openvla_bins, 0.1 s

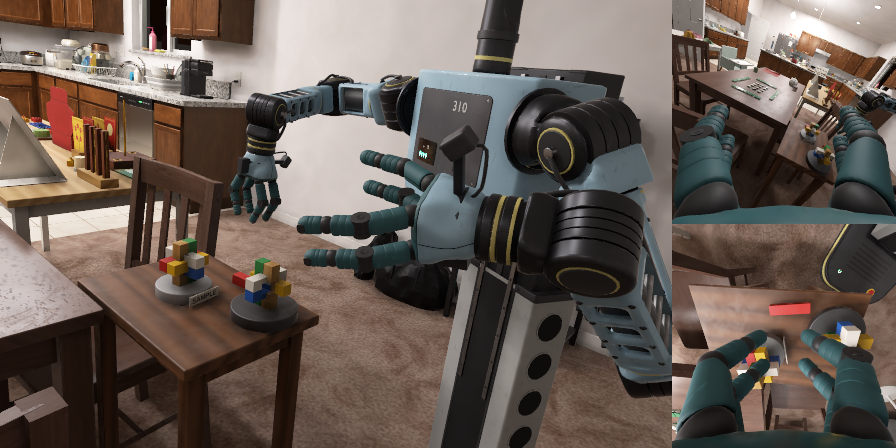R -185 -26 1073, -19 93 30, 76 33 -55, 34, tips 18 -25 131, 19 25 131, -19 25 131, -19 -24 131. L 11 -20 487, -88 -16 44, 45 -55 71, 112, tips 19 66 131, 19 -66 131, -19 -66 131, -19 66 131. Base. Camera 1251, 11 -95 -30

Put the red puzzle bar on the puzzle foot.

124 128 131 122 160 135 79 128 128 128 128 128 128 128 128 128 128 128 128 128 128 128 128 128 128 255 128 128 128 128 128 128 128 128 128 128 128 128 128 128 128
